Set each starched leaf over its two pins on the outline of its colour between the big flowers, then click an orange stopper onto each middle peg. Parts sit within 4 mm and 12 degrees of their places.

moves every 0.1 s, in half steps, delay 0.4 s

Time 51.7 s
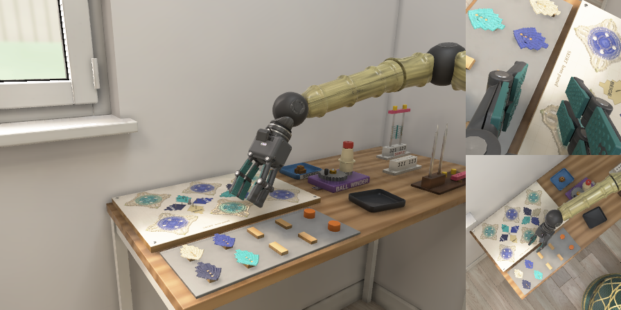C516 R510579441452579462438500578047e649505499

R495500474500534502500e463428458
R497500474500534500500e463444464
R499500472500536500500
R497502472500538502500
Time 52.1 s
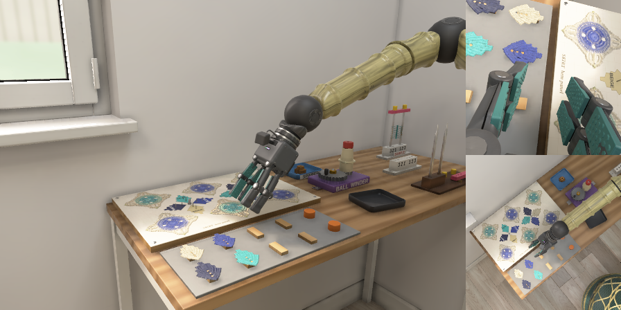C516 R509579435443578476461500592047e645489493

R495502472500538502500
R494498468500538502500
R496500468500538502500
R496502470500540502500
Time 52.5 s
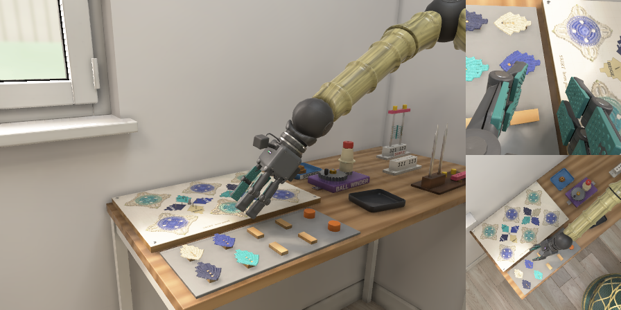C516 R509578430438578489483500599047e637478486

R496502470500540502500
R496502468500538502500
R496504470500538502500
R496504470502538502500
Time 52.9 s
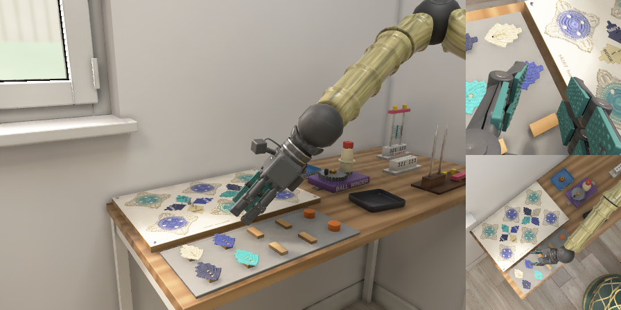C516 R508579423437577509515500599047e628480483

R498506470502538502500
R498504468500538502500
R496504470500538500500
R498506470502538500500
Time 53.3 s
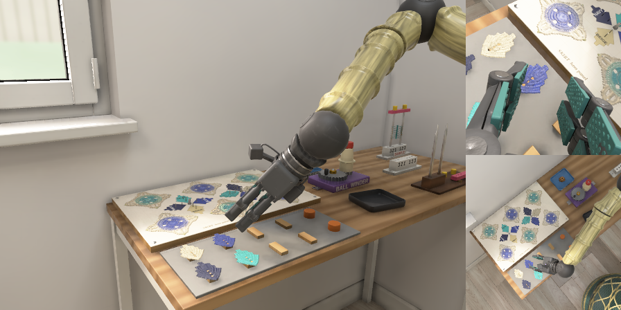C516 R507579417440576525539500592047e615479476

R497508472502536500500
R499508474502530502500
R500508482502522502500
R501508488500516500500
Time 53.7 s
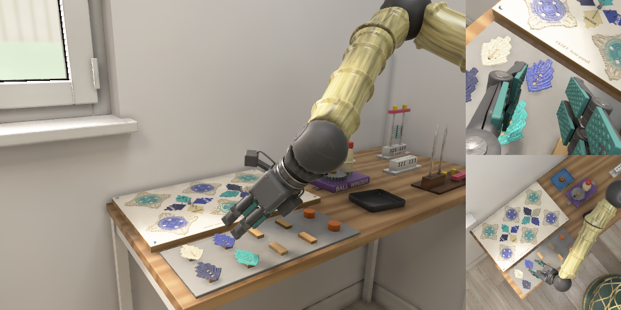C516 R506580410451575543567501575047e601478466

R499506494500510500500
R500506496
R500504498500502500500
hold
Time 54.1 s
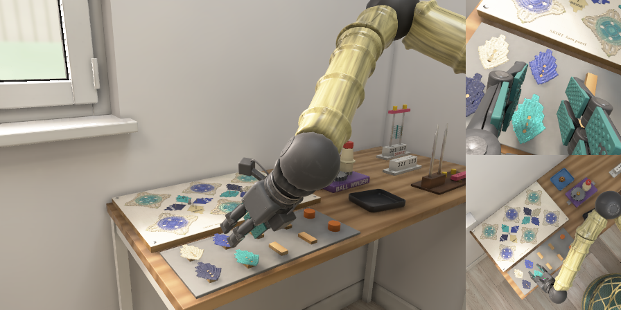C516 R506582405461574554582500558047e590479457

hold
R500510500500502498500
R500522500
R500524500502502500500
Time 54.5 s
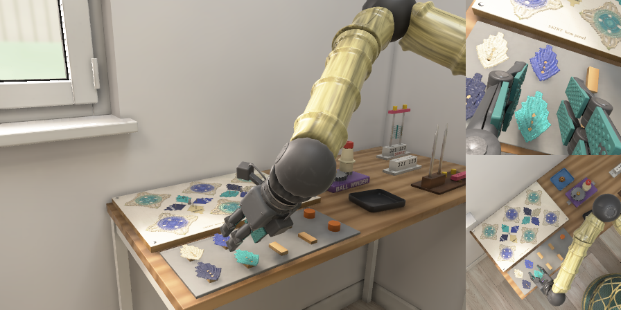C516 R506584404464575556585501553047e587480455

R500518500
R500508498500500500500
R500504498
hold
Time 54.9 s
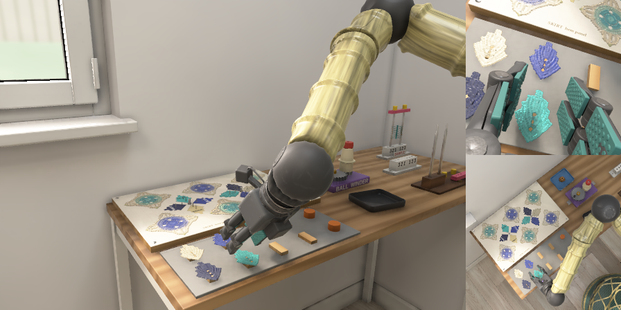C516 R506586404465575556585500552047e586481455

R500500500500500500484
hold
hold
hold
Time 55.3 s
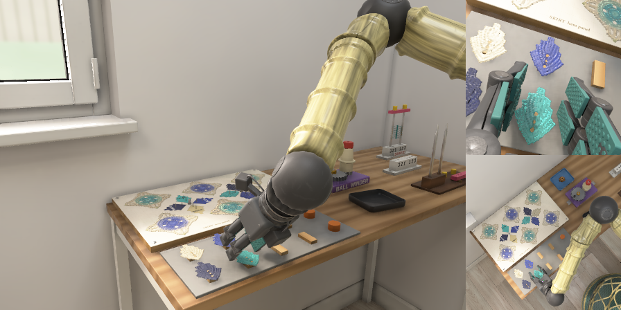C516 R506589404466575557585500552047e585483454

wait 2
R494482513
R483464528
R470458552
R461466573
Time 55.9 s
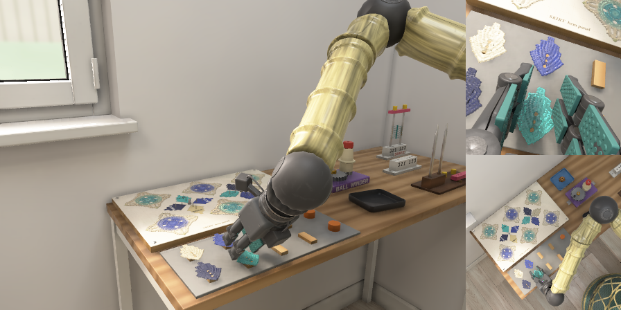C516 R506589404466575557585500552035e585483454

R452476587
R451480591
R451484591
R451490589
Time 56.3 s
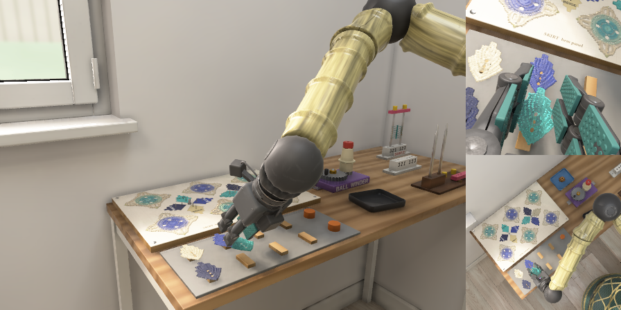C516 R502583410466575557585500552035e589480457

R451494589
R449496593
R449500591500498502500
R449502591
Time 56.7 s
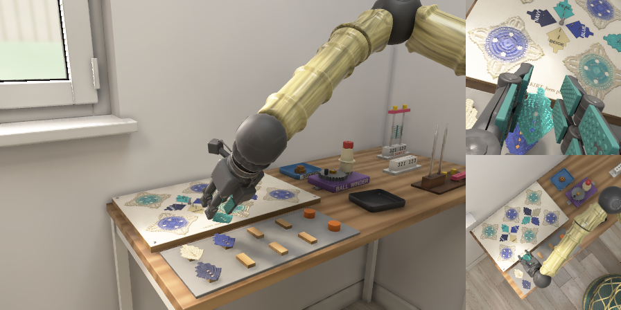C516 R492578429466575557585500552035e595481463

R449506591
R451510589
R457514578
R462516567
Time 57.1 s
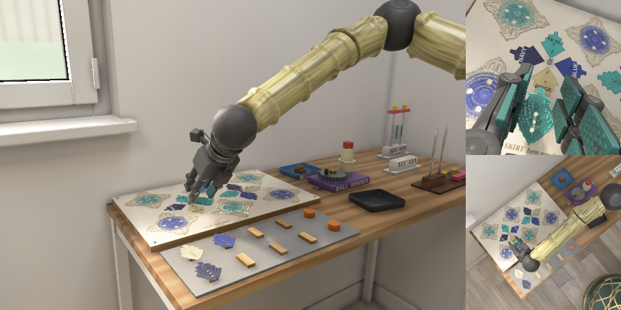C516 R481577449466575557585500552035e598485468

R472520548
R482520530
R492516513
R499510504
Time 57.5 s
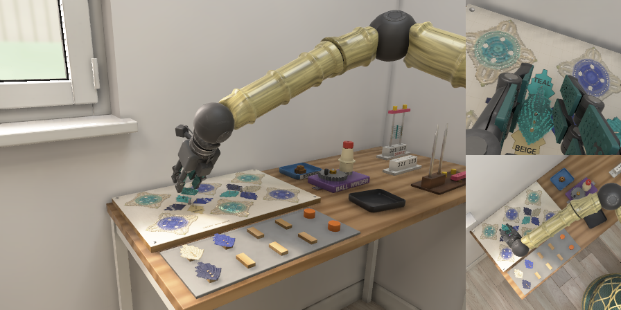C516 R472579467466575557585500552035e597491470

hold
R500500498
hold
hold
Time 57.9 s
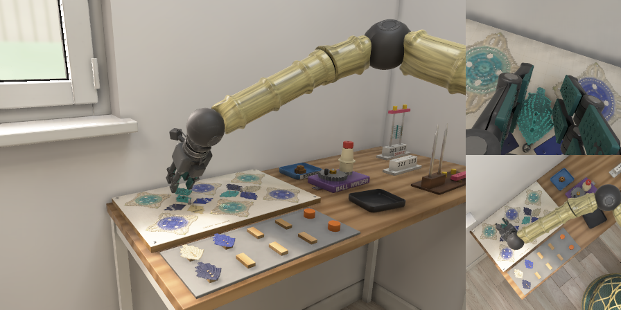C516 R466583477465575557585500553035e595495470

R500504498
R500508498
R500510498
R500508500
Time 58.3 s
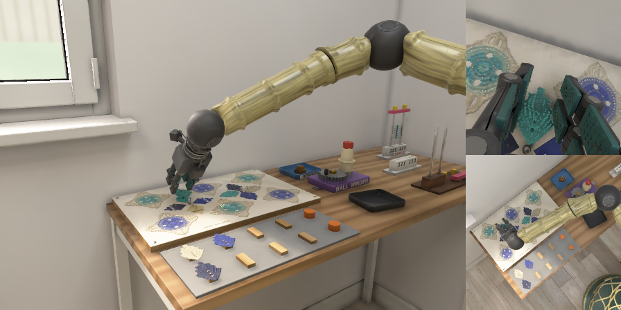C516 R466584477465575557585500553035e595495470

R500508500
R500512500
R500516500
R500514500
